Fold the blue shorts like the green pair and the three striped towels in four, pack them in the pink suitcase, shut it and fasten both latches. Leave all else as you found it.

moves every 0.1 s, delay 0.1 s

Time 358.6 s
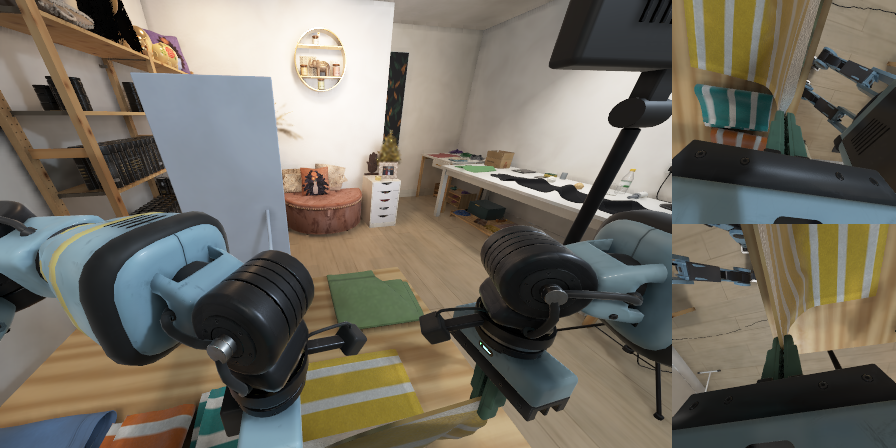C525 R550588289502599489478511597003e620531266 L486588277502599490523490403003e410533296 E506526

R499511516496500499500 L498511516496500499500
R498511518497500499500 L497511519496500499500
R498516520498500499500 L496517522
R497522524498500499500 L496522525499501500500
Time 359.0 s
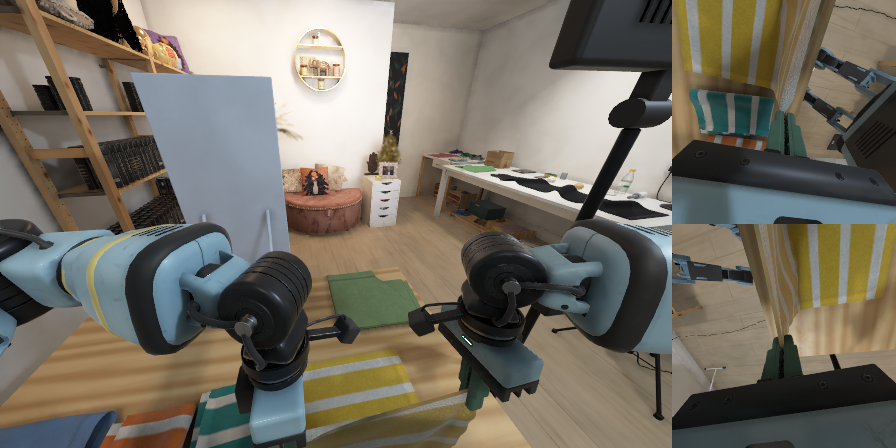C525 R549593296503599485478516596003e617534270 L485593284504599485523484404003e407539296 E506526

R496526526 L495525526499501500500
R496526527e485512514 L495526527
R496526526499500500500e485510513 L495526528499500500500
R496526526 L495526527
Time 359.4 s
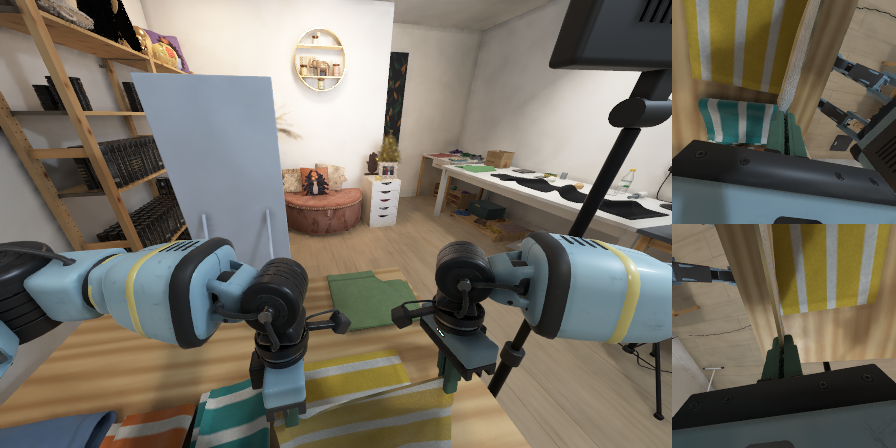C525 R547604307504598483478518596003e610539276 L483604295504598483522482404003e405546296 E506526

R496526527499500499500 L494527528499500500500
R496526527 L494526528499500500500
R496526526499500500500 L494526527e504511501
R496526526499500500500 L495526527499501501500e506510502
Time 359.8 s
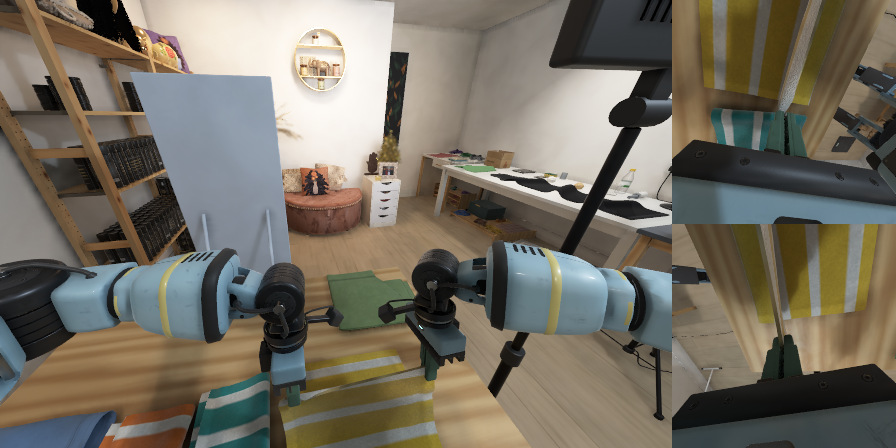C525 R545615318504598481478520595003e603545281 L481615306505598481523481405003e406552296 E506526

R497526527 L495526528499501500500e507512502
R497527527499500499500 L495527527499500500500
R496526527 L494526528499500500500
R496527526 L494527527
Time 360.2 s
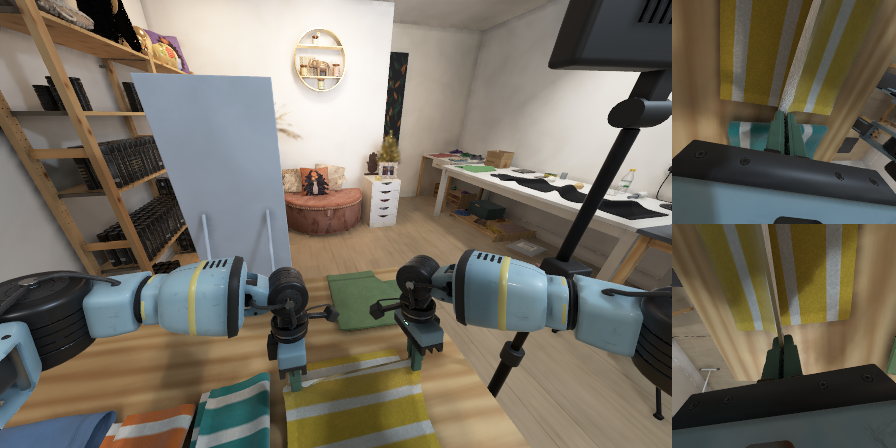C525 R543625329505598479478522595003e593552286 L479626318505598479522479405003e409557297 E506526

R496526527500500499500 L494526527
R497524525499500499500 L495524525499500500500
R498515516 L496516517
R500506506
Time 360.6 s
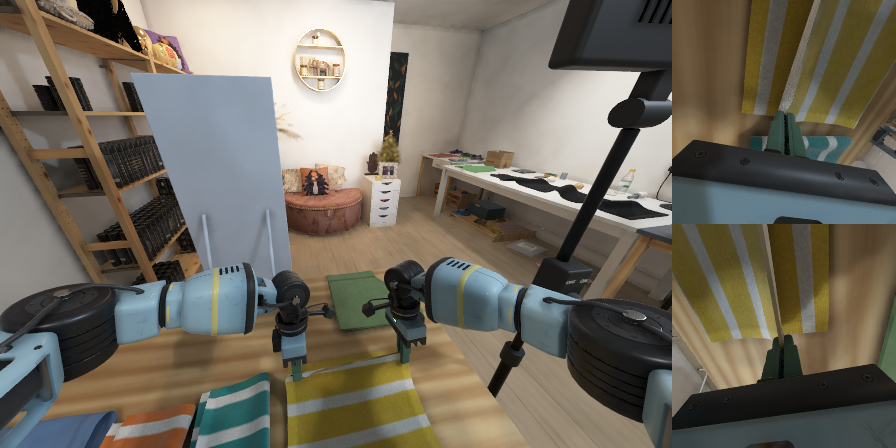C526 R541635338505597477478523595003e581560289 L477635327505597477522477405003e413562298 E506526

hold
hold
hold
R499505507 L497505506
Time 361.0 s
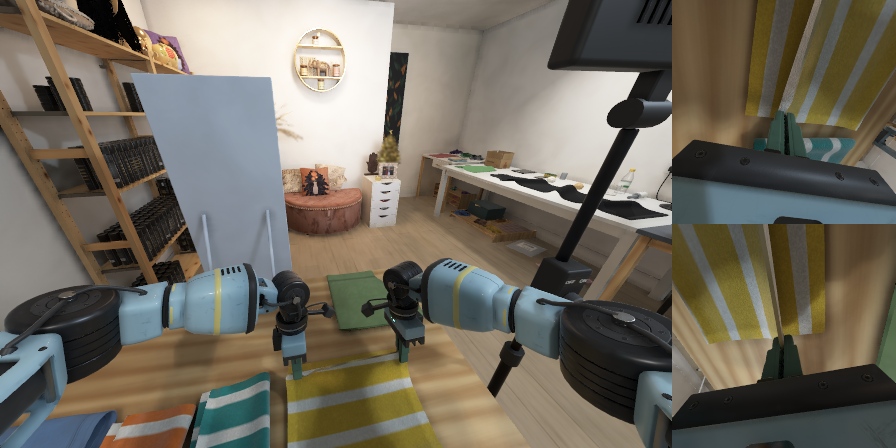C525 R541635338505597478478522595003e581560289 L477635327506597478522477405003e413562298 E506526

R497509512 L495509511
R495510514 L494511514
R495509515 L494510514
R496510515 L494510514
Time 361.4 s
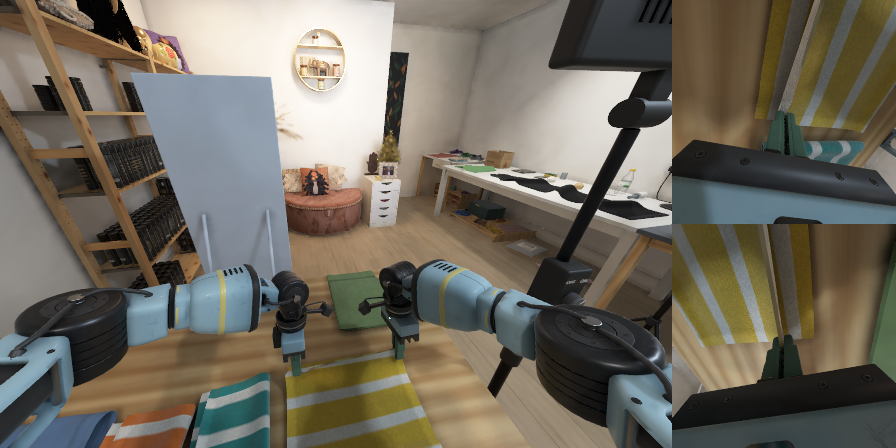C525 R539638342505597478478523595003e575562290 L476638332506597478522477405003e414564298 E506526

R496510514 L495509513
R498506508 L496506508
R500502503
hold
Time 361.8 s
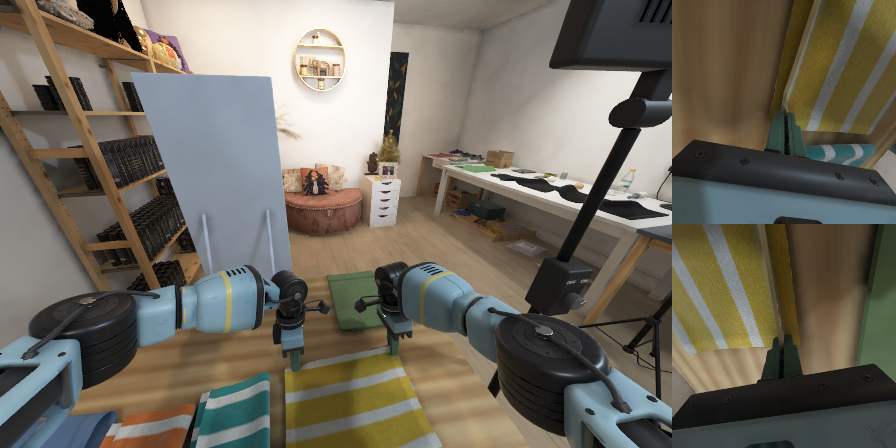C525 R538641347505597478478522595003e564567290 L474641336506597478522477405003e417566298 E506526

hold
R500501503502500500519 L498503502502501501519
R499502506504500501500 L498504504504501502500
R498502508505500501500 L499503507506500502500
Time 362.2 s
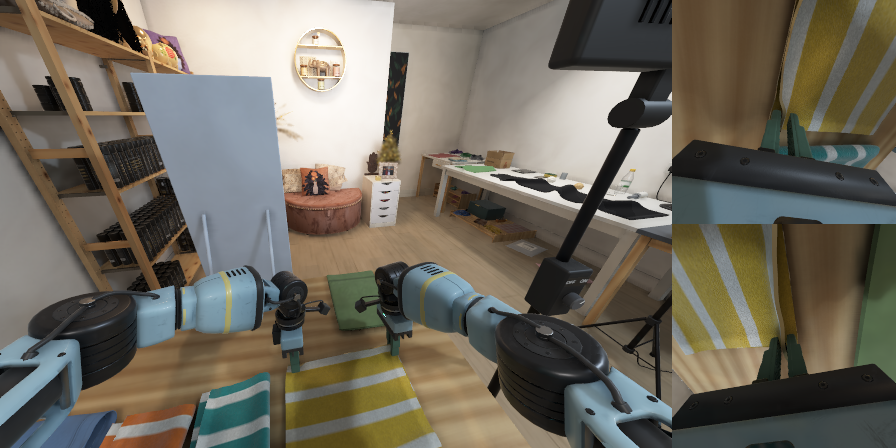C525 R538641348505598481478520596022e565566290 L474642336504598480522480404022e417566298 E506526

R497501510506500502500 L499500510507500501500
R497501512507500502500 L498500511507500501500
R497500512507500502500 L497500510507500501500
R497500512507500501500 L498501510507500501500
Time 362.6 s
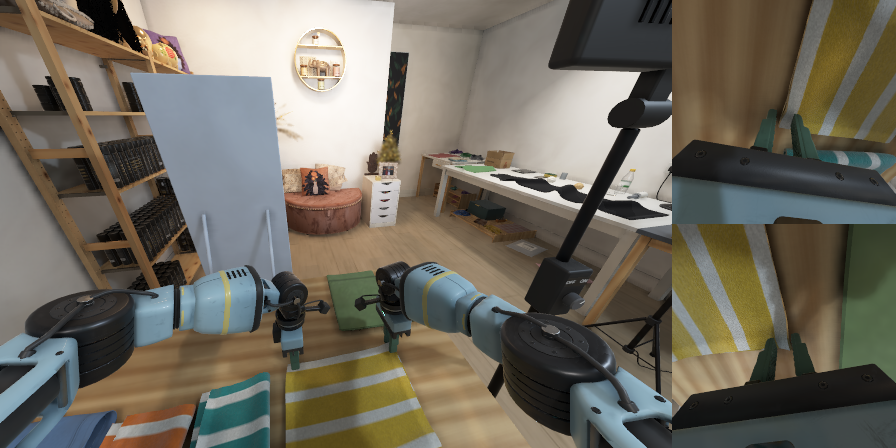C525 R537642352502599489478511597022e566566290 L473642340502599489523489403022e416565299 E506526

R497498511507500501500 L498498509507500502500
R499487504505500501500 L500487503505500502500
R501475496504500501500 L501475496504500501500
R502468493504500501500 L502469492503500500500
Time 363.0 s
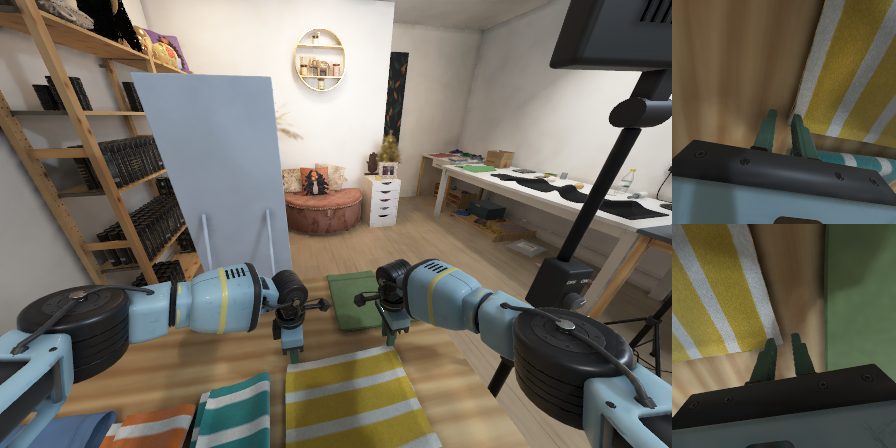C526 R536636355501600498478502597022e573561290 L473637342500600499523499403022e414561298 E506526

R502469492503500501500 L501469491503500501500e490479499
R501469493503500501500 L501468492503500501500
R501471493502500501500 L501471493503500501500
R501482495 L501482495
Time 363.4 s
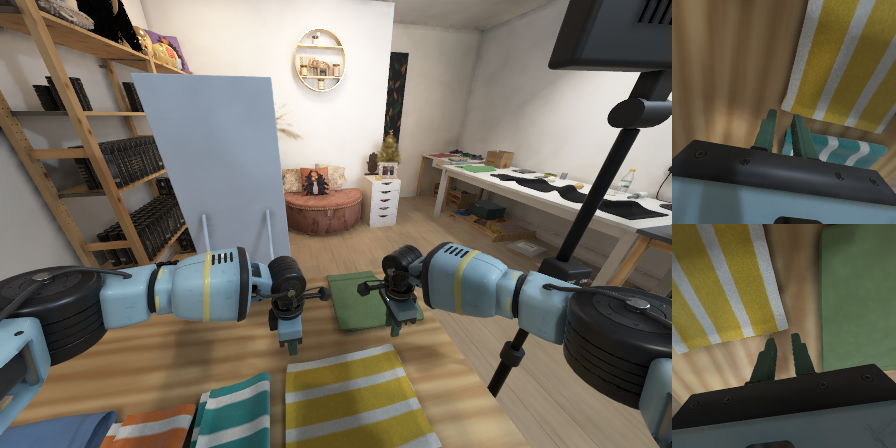C525 R537623352500600503477497597022e583552289 L473623338499600503523504403022e410553298 E506526

hold
R500500500500500500500
hold
R500500500
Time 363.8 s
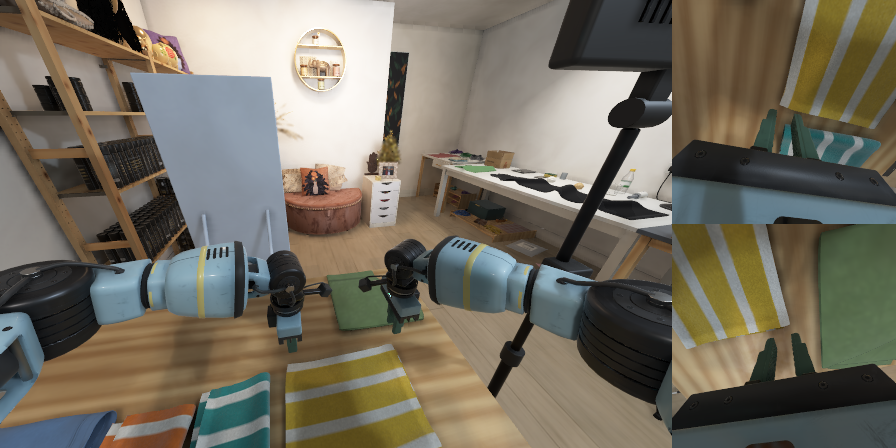C525 R537622351499600504477496597022e584551289 L473622338499600504522504403022e410552298 E506526

R500500498500501500528 L501500500500499500528
R501500488499507501500 L505499501500494499500
R503499477498514501500e519491494 L509498501499488499500
R505498471498517502500 L511498501499485500500
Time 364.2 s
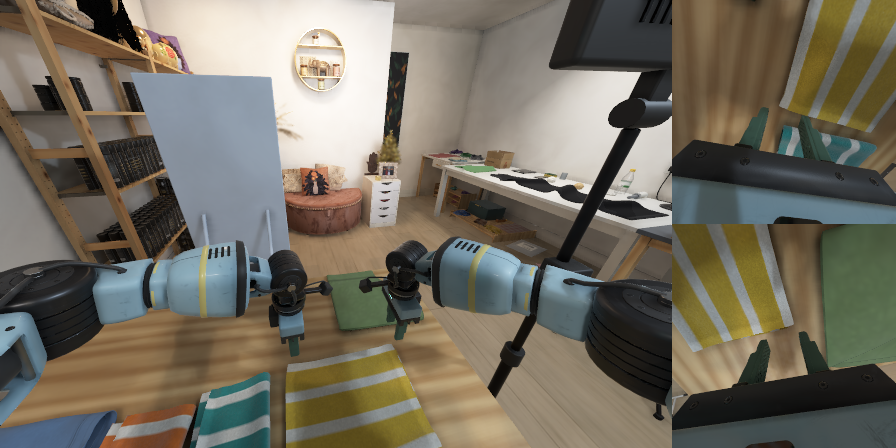C525 R538622348499600503484497599049e586551288 L475621338499600503528503404049e410552298 E506526

R505497470498518502500 L511498502500485500500
R505498470498518501500 L511498502500485499500
R504498471498517501500 L511498502499485499500
R503498470498517502500 L510499502499485500500
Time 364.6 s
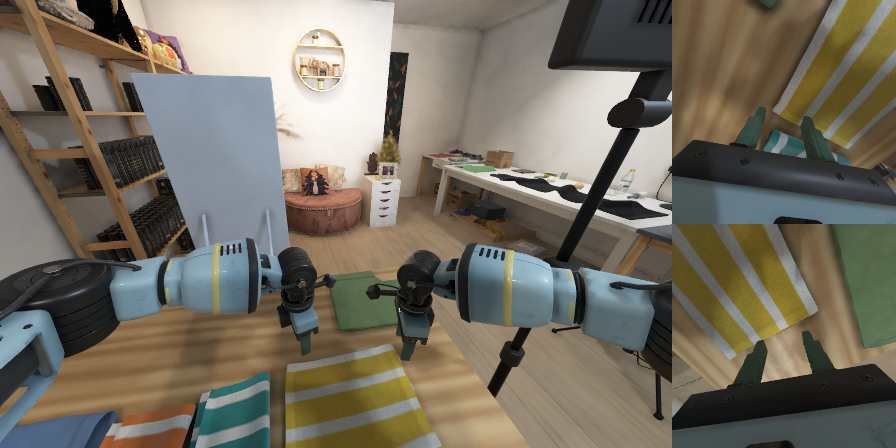C525 R540620334497600501514500599050e598547284 L480620339499600502552502414050e416553300 E506526

R504498470498518502500 L511499501500485500500
R504498470498518502500 L511498501500485500500
R504497471498517501500 L510498502500485499500
R504497471498518501500 L510498502499485499500
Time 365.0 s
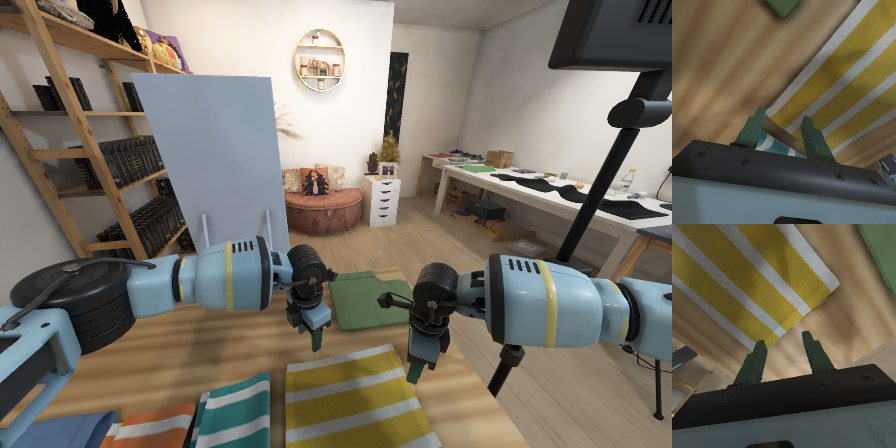C525 R541620323495600500536502593050e605546280 L484620340499600501567501426050e419553301 E506526

R504498472498518502500e514494490 L511498501499485500500
R504501479498516502500 L513500501500484500500
R505502487498515501500 L514501502501484500500
R505503492497515501500 L514502502501483500500
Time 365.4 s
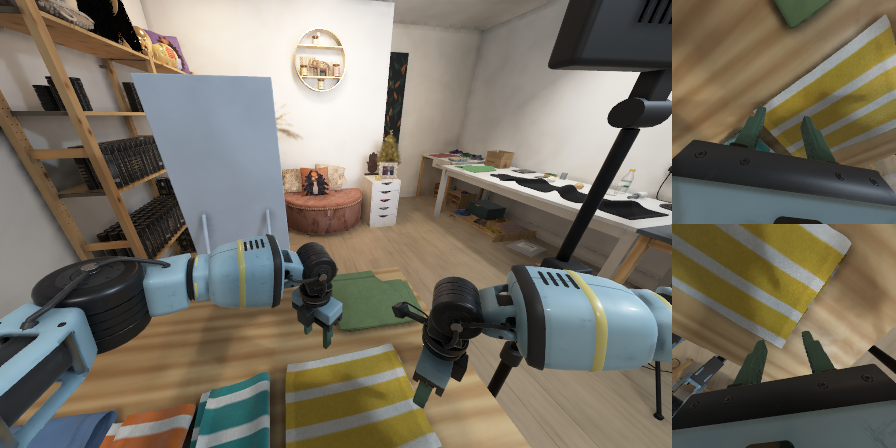C525 R544620312492600499560506580050e613544275 L489620341499600500584500446050e425553302 E506526

R504503492497515501500 L514501502500483500500e513498501
R504503491498515501500 L514502501500483500500
R505502491498515501500 L514501501500483500500
R505502491498514501500 L514502501500483500500
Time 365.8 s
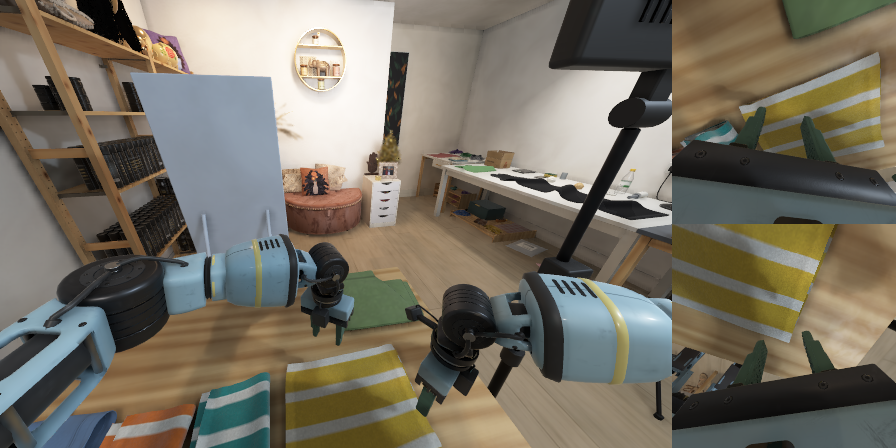C525 R546621308490599497576509564050e616545273 L496620341499600500595501470050e431553303 E506526

R505503492498514501500 L514502502501483500500
R504503492498515501500 L514502501501483500500
R505503492498515501500 L514501501500484499500
R505503491498515500500 L514501501500483499500
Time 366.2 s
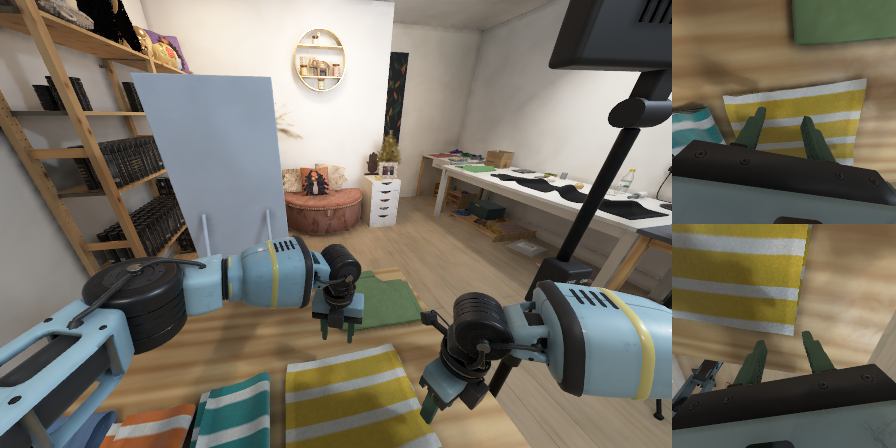C525 R548622305488599497588512545050e619546270 L502621342500600500600500495050e437554303 E506526

R504503491498515500500 L515502501500483500500
R504502492498514501500e507499493 L514502501501483500500
R505502492498513501500e507498493 L513501501501485500500
R503501495499509501500 L508501501500491500500
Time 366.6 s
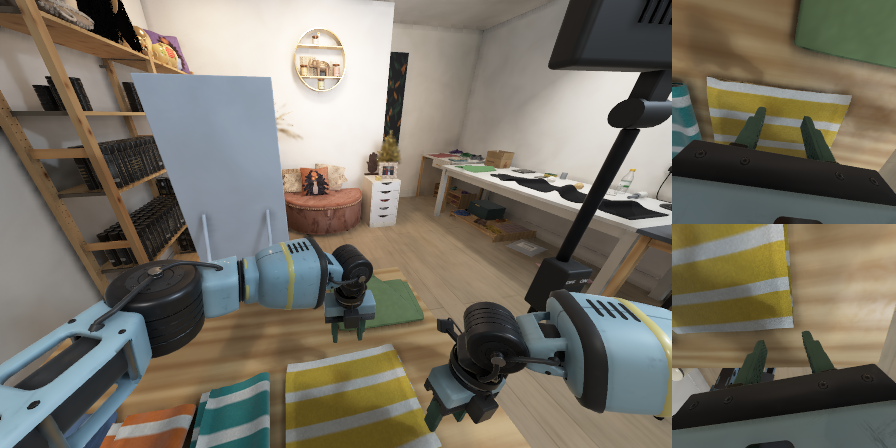C525 R550623302487599497595514528050e621546268 L507622343500600500599500517050e442555303 E506526

L503501500
hold
L500500500500500500500
L499500500
R497500500500499500500 L495500499500499500500 B501498498
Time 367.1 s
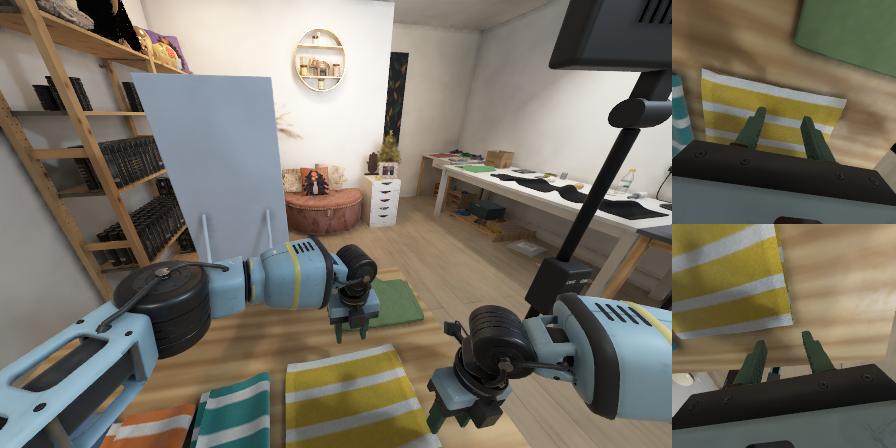C525 R550623301486599497596514522050e623546267 L508622343500600500598500522050e445555302 E506526

R491500500500498500500 L489500499 B502496494
R486501501500498500500 L483500498500498500500 B504494489
R482501501500497500500 L477500496500497500500 B506492486
R478500500500496500500 L472500495500496500500 B507490483
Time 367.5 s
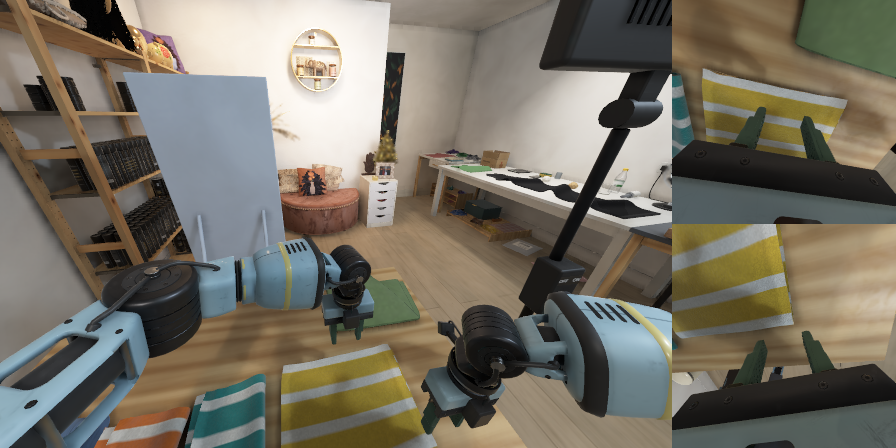C525 R547623301486599496596514524050e620546269 L504622342500600500597500524050e440555303 E506526

R475500499500496500500 L469501494500496500500 B508489481
R474500499500496500500 L468500493500496500500 B508489479
R474500499500496500500 L468500493500496500500 B508488479
R475500499500497500500e480498514 L469500493500496500500 B507489480
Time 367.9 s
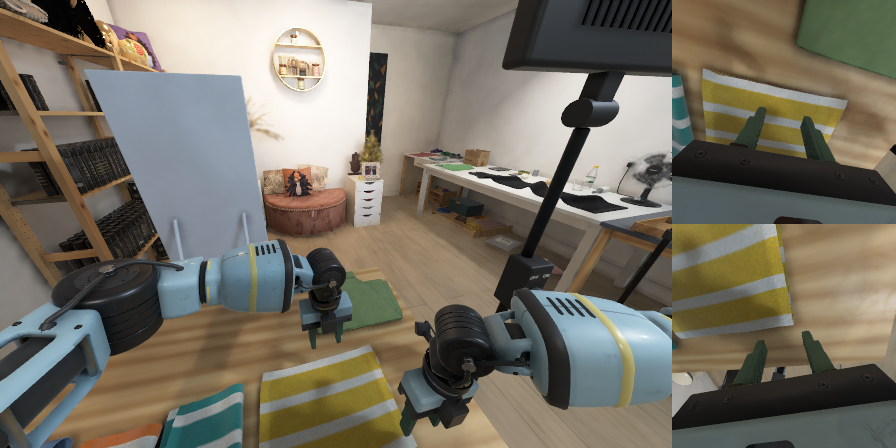C525 R536623300487599496594514530050e613547275 L491622339500600500595500530050e426554302 E506526

R477500498500497500500 L473500492499497500500 B507490482
R481499498500497500500 L477500493499497500500e479495495 B506491484
R485500498500497500500 L482500495 B505493488
R491500499 L489500496500499501500 B503496492
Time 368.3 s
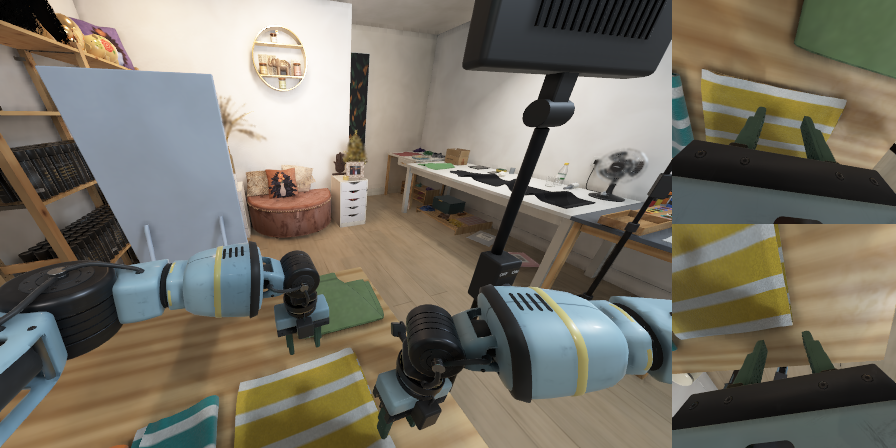C525 R526623300487599495593514534050e605546281 L480622336500600500594500535050e414553299 E506526

R495500499 L494500498
L497500499500499500500
hold
hold
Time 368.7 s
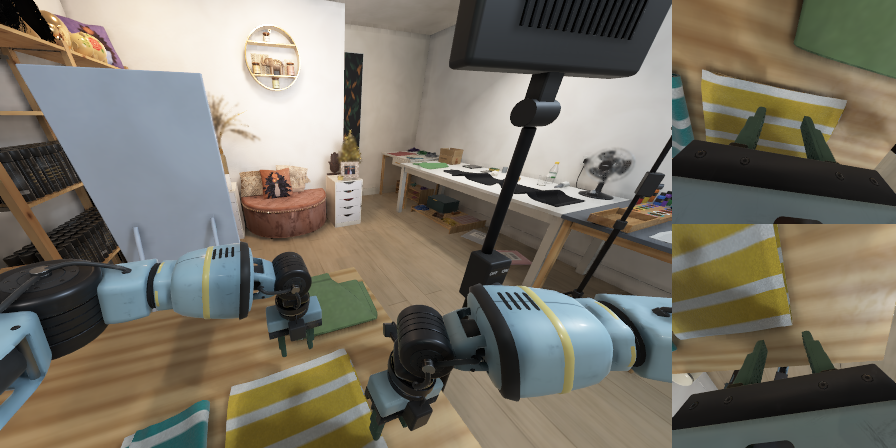C525 R524623299487599495592514536050e603547282 L476622335499600500593501536050e411552298 E506526

hold
R500500500 L500499500
R500498500
Re502503501 L500498500e498503501
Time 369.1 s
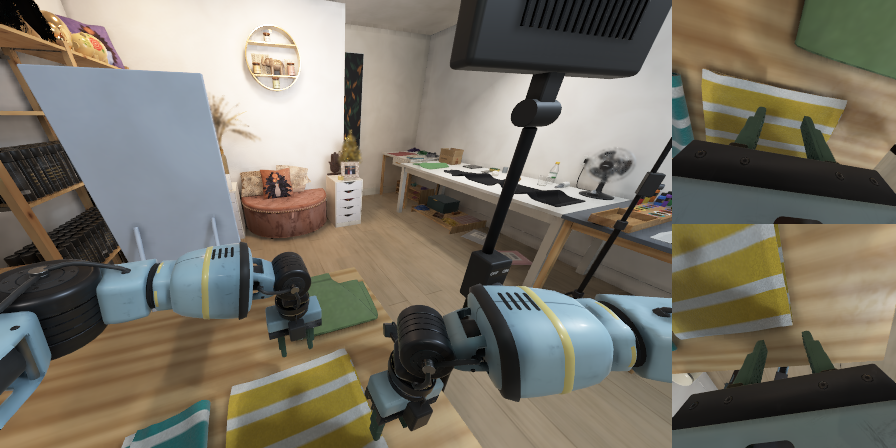C525 R524623299487599495592514536050e603547282 L476622335500600500593500536050e411552298 E506526

Re503507502 Le497508503
Re504511503 L500500500e496511504
Re503510502 L500498501e496510503
R500499500e503510502 Le497510503
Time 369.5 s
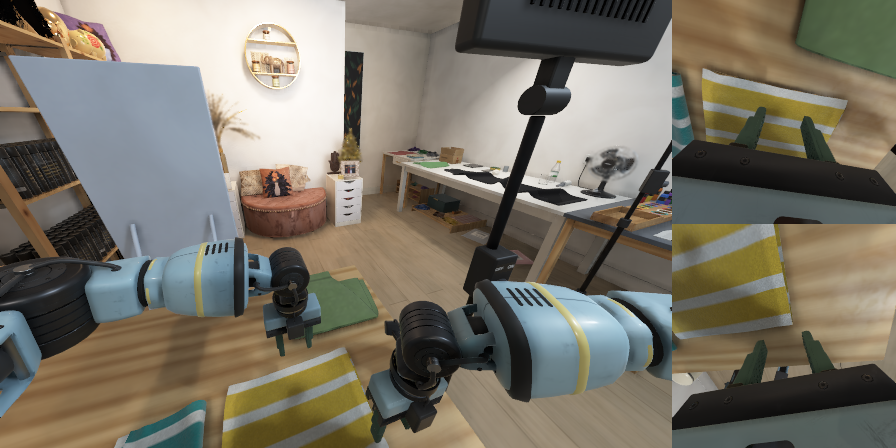C525 R524618297487599495592514536050e603544280 L476616332500600500593500536050e410550297 E506526

Re502509502 L500499501e497510503
R500502500 L500502500e497511502
Le499505501
L500500500
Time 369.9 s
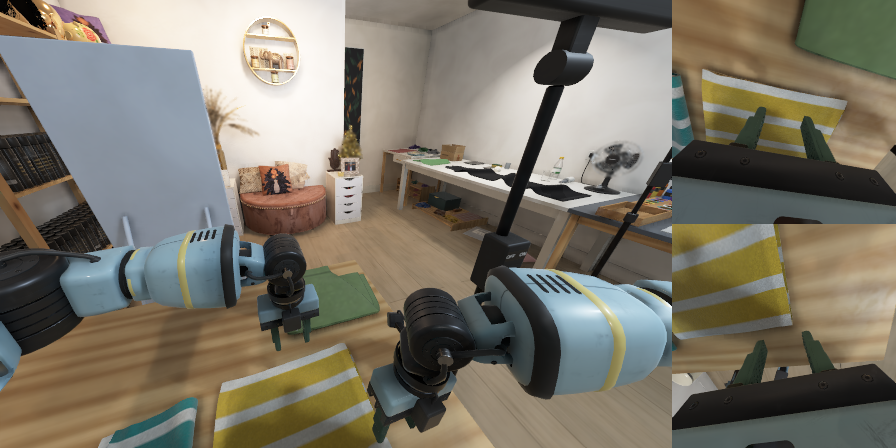C526 R523609293487599495592514536050e604539277 L476607329500600500593500536050e408546295 E506526

hold
hold
hold
hold
R500503500 L511503504500500502500
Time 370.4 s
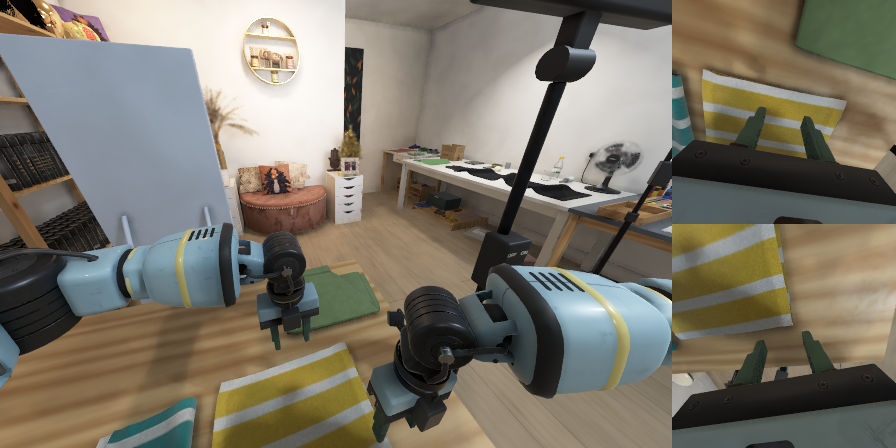C525 R523609293487599495592514536050e604539277 L476607329500600500593500536050e408546295 E506526

R500505500 L523506508499500503500
R501505500 L528507511498500503500
R501505500 L528507511499500503500
R500505499 L527507510499500504500
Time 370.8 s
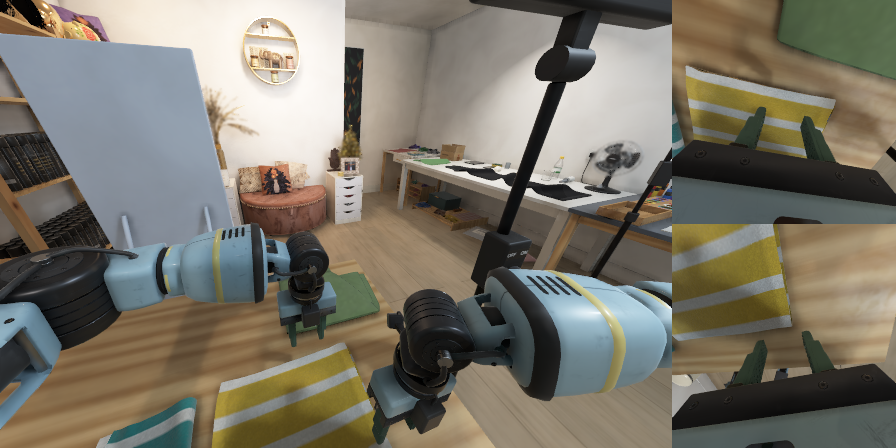C525 R523611293487599495592514536050e604540278 L485610333496600498593505536050e418547298 E506526

R500505499 L527507510499500504500
R501505500 L527506511499500503500
R501506500 L527506511499500503500
R500506500 L527506511499500503500
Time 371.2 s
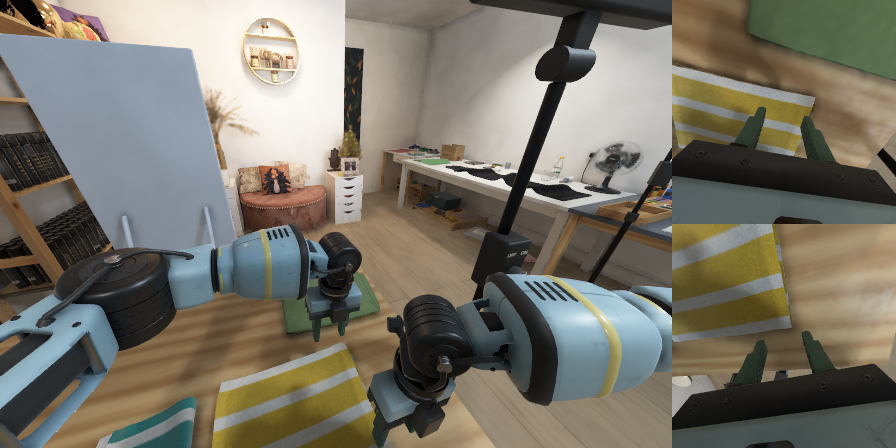C525 R523613293487599495592514536050e604542278 L496612337491599496593510536050e435549300 E506526

R500505499 L526506510500500503500
L516504506500500502500
hold
hold
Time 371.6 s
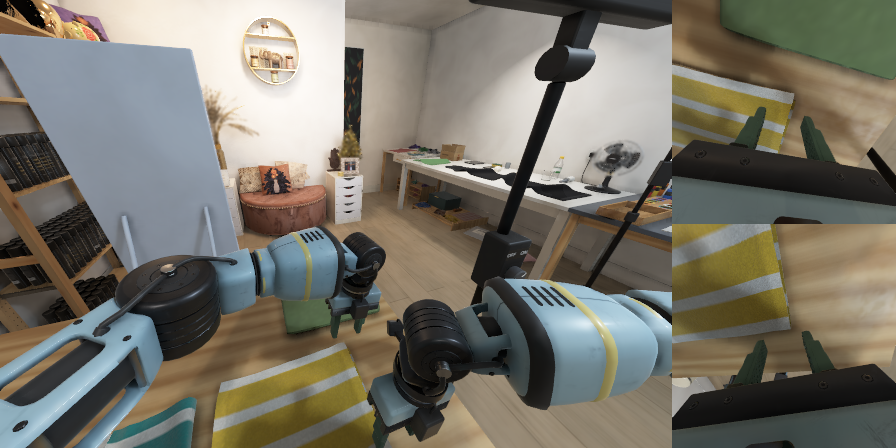C525 R523614293487599495592514536050e604543278 L505615341487599494592514536050e451551299 E506526

hold
hold
hold
R500510502 L501509499
R500519503 L502518498
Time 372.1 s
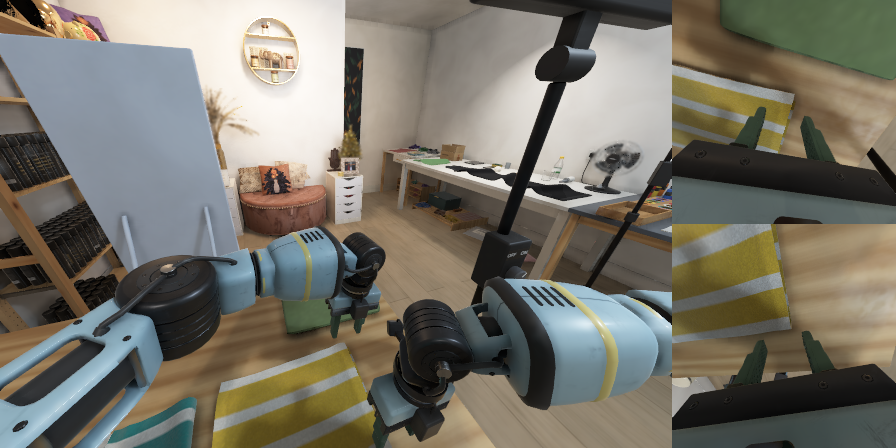C525 R523614293487599495592514536050e604543278 L505615341487599495592514536050e450551299 E506526

R499523503 L503524498
R499522503 L503522498
R500522502 L503522497
R500521502 L502521497
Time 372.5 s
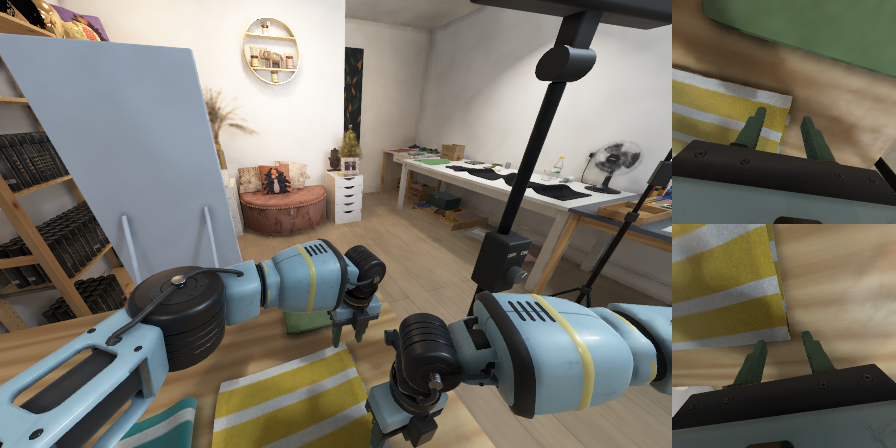C525 R523623294487599495592514536050e603548279 L506623340487599495592514536050e452556298 E506526

R499518502 L502519498
R500515500 L500515500
R500508500 L500508500
R500503500 L500503500
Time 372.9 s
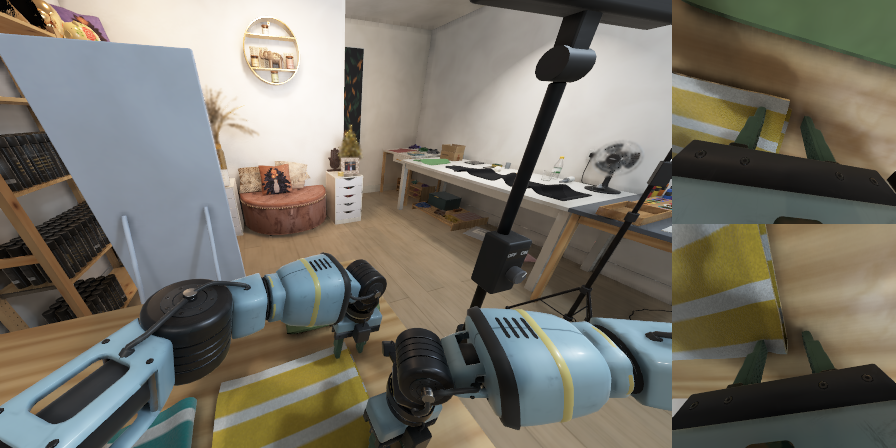C525 R523631295487599495592514536050e602553279 L507631339487599495592514536050e454560298 E506526

hold
hold
R497502499499501503487 L497503499499500503488
R495502499498501506500 L494503498498500505500
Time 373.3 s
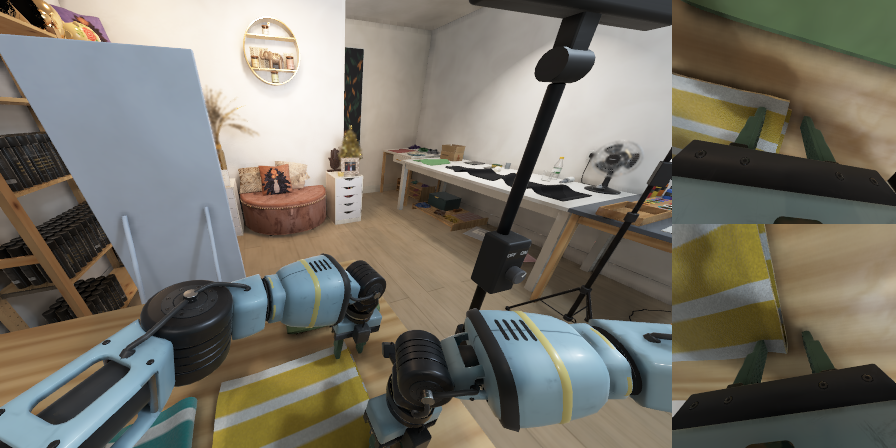C525 R523631295487599495592513536050e602553280 L507631340487599495592514536050e454560298 E506526

R495502499 L494503498498500505500
hold
hold
hold
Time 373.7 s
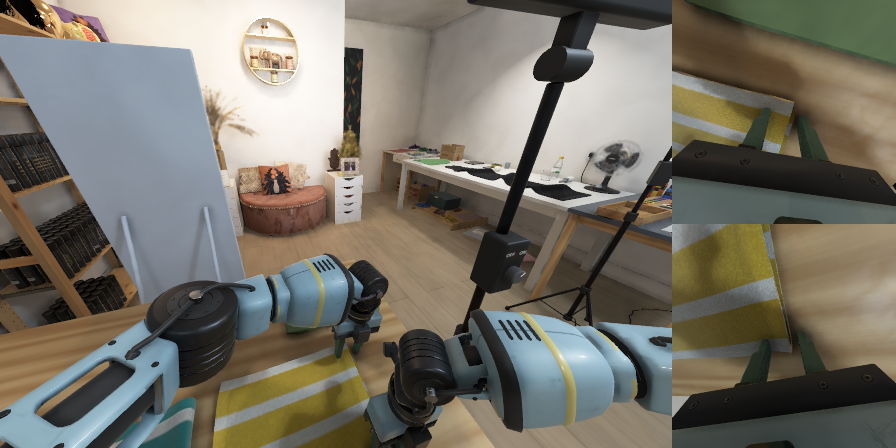C525 R522631295483598494592518535038e603554279 L506631339483598493592518536038e455560298 E506526

hold
R497503499
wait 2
R494503498498499505487 L494504499498500505487
R491503497497499508500 L491504498497500508500
R493503497498500507500 L492504498498500507500
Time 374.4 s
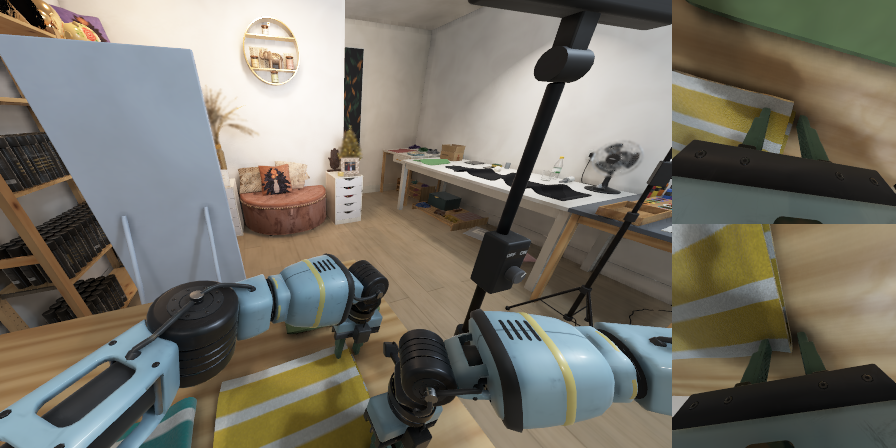C525 R521631295480598492591521535025e604555278 L505631339480598492591521535028e458560297 E506526

L494504499499501504497
R496503498499500502500 L495504499
hold
hold
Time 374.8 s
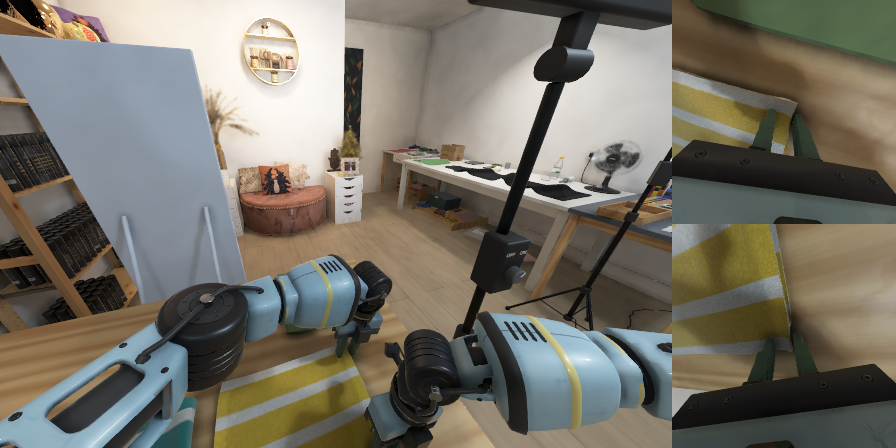C525 R521631294477597492591524534026e605556277 L504631339477597491591524534024e459560297 E506526

hold
R493504497500500499490 L492505498500500499490
R490504496501500497490 L489505497501500497490
R492504498501500497490 L491504498501500497493
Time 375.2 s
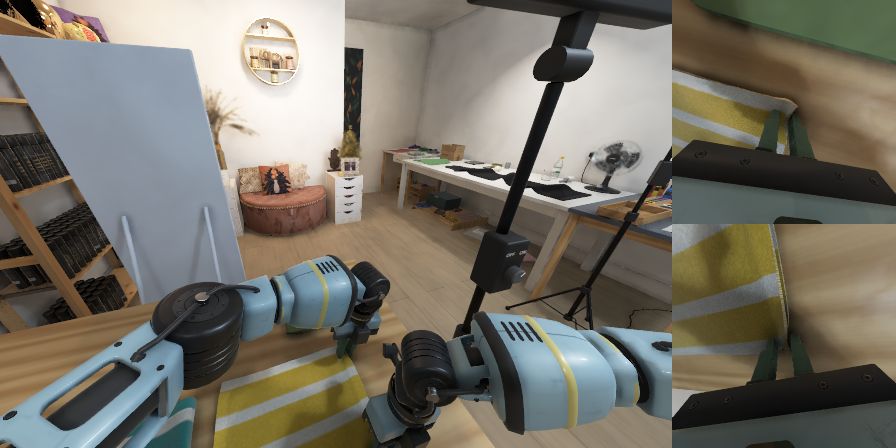C525 R519632294480598493591522535016e602555279 L503631338479598492591522535014e454560298 E506526

R497503499500500499492 L495504499500500499493
R501503500500500500494 L499504500500500501494
hold
hold
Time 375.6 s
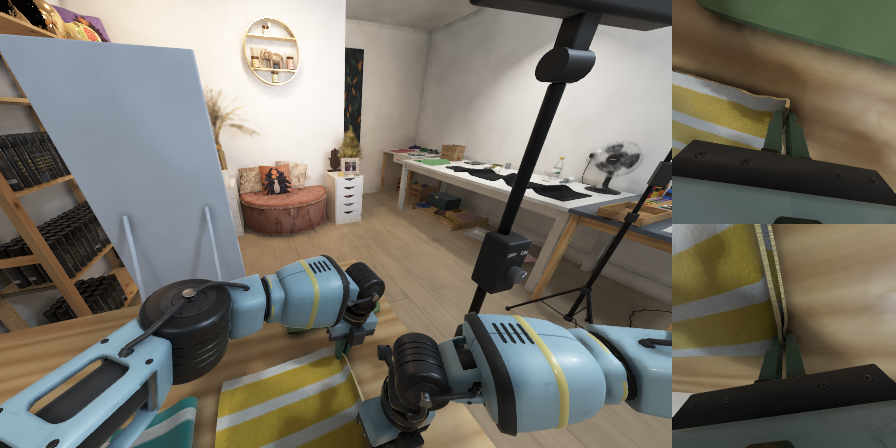C525 R518631294480598493591521535007e602555280 L502631338480598493591522535007e453560298 E506526

hold
hold
R502504500e502513498
Re505524495
Re504526494
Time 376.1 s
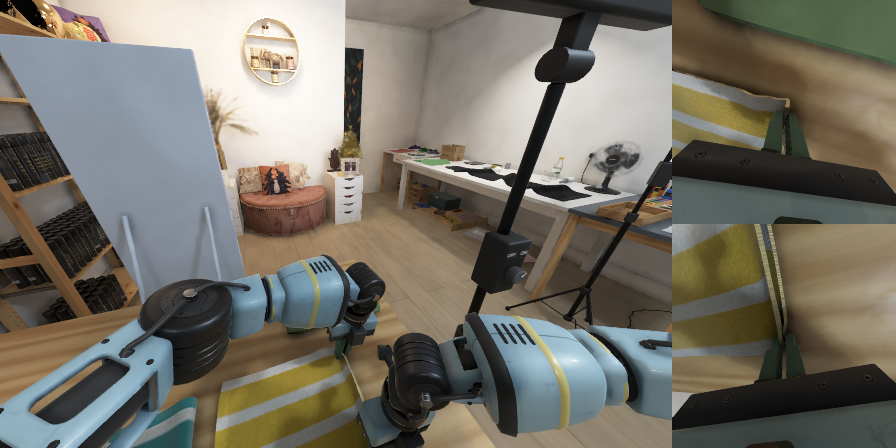C525 R518631293480598493591521535007e602557279 L502631338479598493591522535007e453560298 E506526

Re502525494
R501499500e500517496 L499500500500500498500
R499492500500500498500e497504501 L497493500
R497485500501500497500 L495486500501499498500
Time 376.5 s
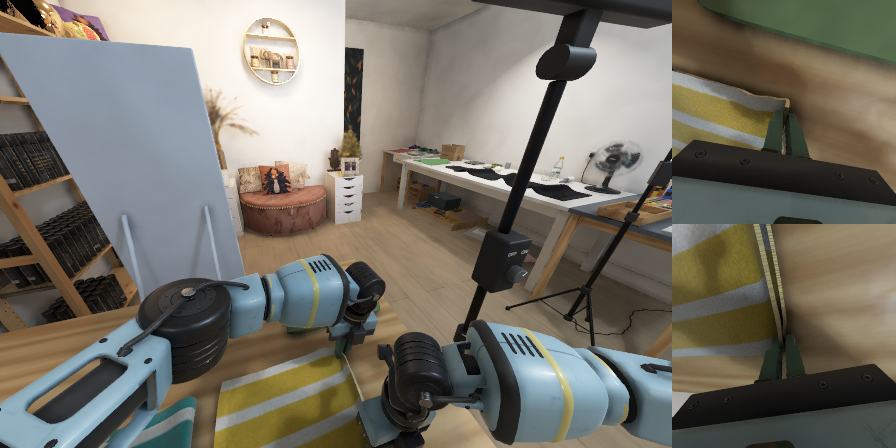C525 R518630293480598493591521535007e603566277 L502630337481598493591521535006e451559298 E506526

R496481499501500497500 L495481499501499497490
R493480499501500497500 L493479498501500497500
R490481497501500496500 L489481497501500497500
R488480496501500496500 L487481496501500496500
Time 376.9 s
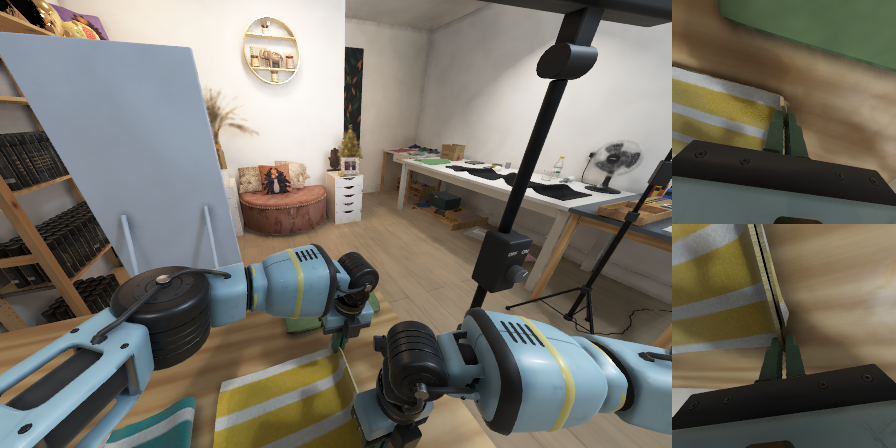C525 R516622292484599495592517535007e599561280 L499622336484599494592517535005e442554300 E506526

R487480495501500496500 L486481495501500496500
R486481495501500496500 L487480495501500497500
R486481495501500496500 L487481495501500497500
R484483494501500496500 L484482494501500496500e470487497
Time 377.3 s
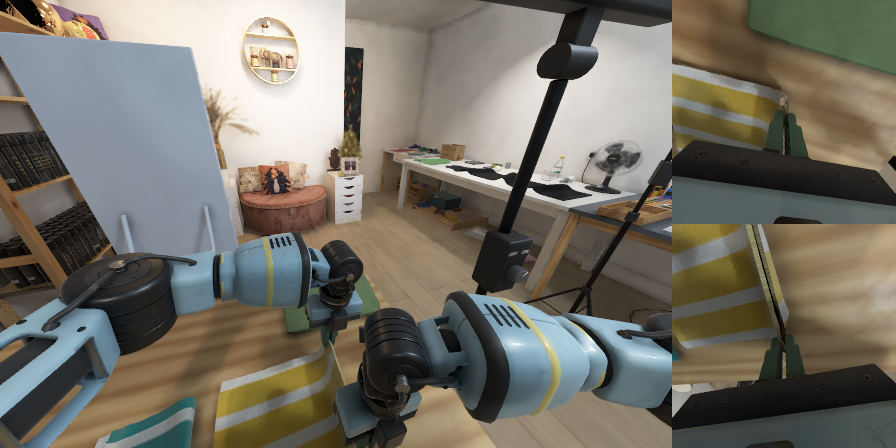C525 R510614290490599496593510536007e591555284 L493614334490599496593511536005e431549300 E506526

R478486492502500495500 L478486492502500494500
R473488491502500494500 L473489491502500494500
R471490490502500493500 L472490490502500493500
R471490490503500493500 L472490490502500493500
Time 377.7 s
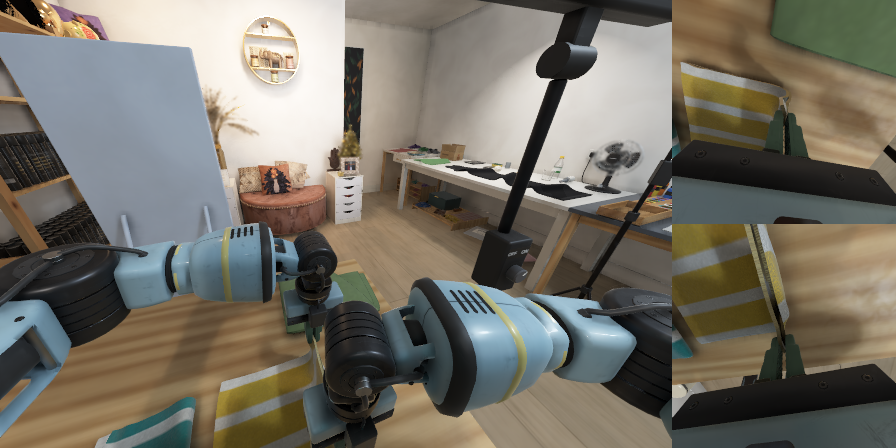C525 R500607286498600499593502536007e577551288 L484608331498600500593502536005e414546297 E506526

R471489489503500493500 L473489490502500493500
R472494490 L474494491501500494500
R474505490500500501500 L475505491501500496500
R476513491498500504500 L475513491501500498500
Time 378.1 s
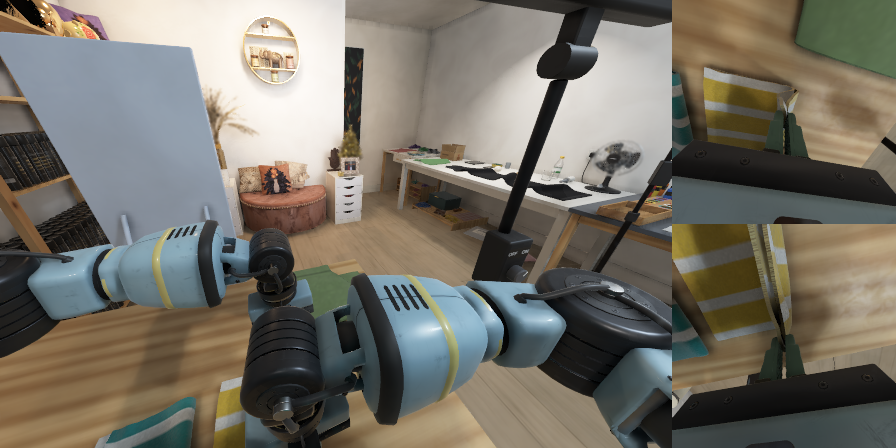C525 R489604282506600502593494536007e564548289 L474604327506600503593493536005e402545292 E506526

R476514491498500505500 L476514491501501498500
R475514491498500505500e485509499 L476514491500501498500
R474514491498500505500e485514498 L475514491500500498500
R476515491499500504500e484519497 L477516492501500497500
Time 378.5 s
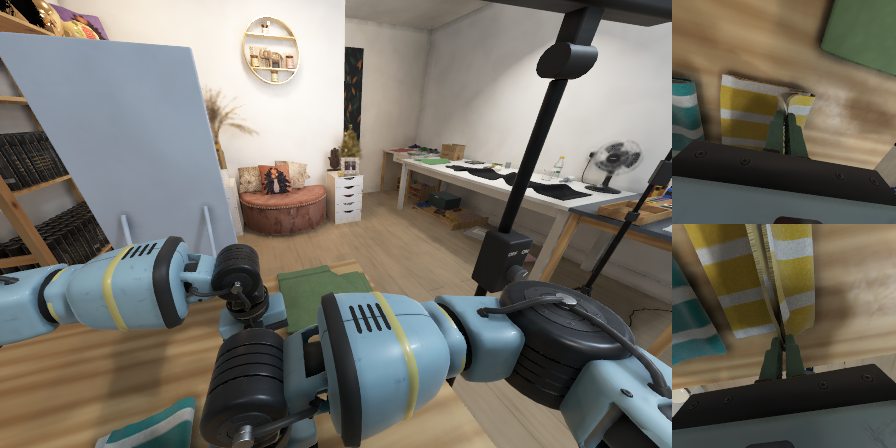C525 R477611278499600499593502536007e554554288 L462610322510599504593490535004e388549284 E506526

R478517491499500503500 L479517492501500497500
R480518493 L480518493501500498500
R481518493500500501500 L481518493501500498500
R480519492500500502500 L481519493501500497500
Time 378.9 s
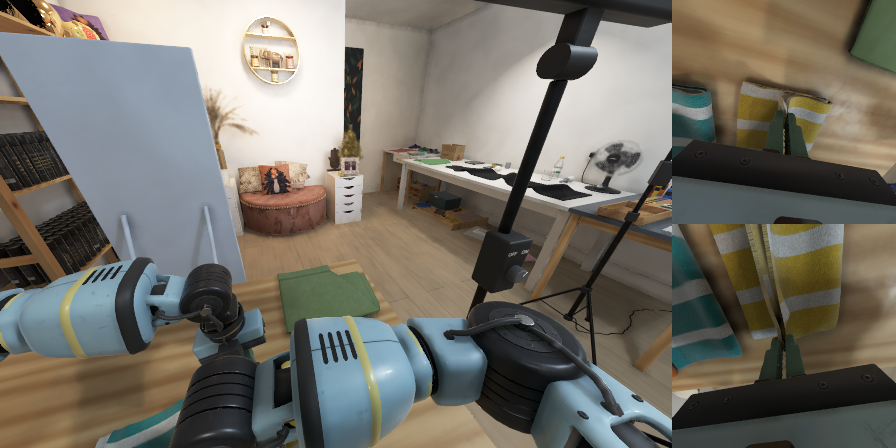C525 R468618274495600498593505536007e547560286 L453618319513599505593486535004e380553277 E506526

R480519493 L481519493e483504483
R485514494 L486514495500500498500
R493506497 L493506498
hold
